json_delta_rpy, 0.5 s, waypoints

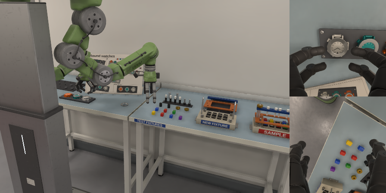R 372 -367 135, 0 0 -100, 89 46 0, 126, tips 18 -74 147, 18 74 147, -18 74 147, -18 -74 147. L 457 122 54, -1 0 -100, 0 100 0, 46, tips 18 31 131, 18 -31 131, -18 -30 131, -18 31 131. Base. Camera -805 -816 612, 87 35 -36, 38 -92 1

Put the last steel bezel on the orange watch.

{"right": {"position": {"x": 0.4, "y": -0.6, "z": -0.5}, "rotation": {"roll": 0.1, "pitch": 0.0, "yaw": 0.0}}, "left": {"position": {"x": 22.5, "y": -197.4, "z": -0.7}, "rotation": {"roll": 0.0, "pitch": -0.3, "yaw": 0.0}, "index": {"index_x": 0.0, "index_y": -0.4, "index_z": 0.0}, "middle": {"middle_x": 0.0, "middle_y": -0.7, "middle_z": 0.2}, "ring": {"ring_x": 0.0, "ring_y": 0.5, "ring_z": 0.0}}, "base": {"forward": 0.1, "left": 0.0, "turn_left": 0.0}}
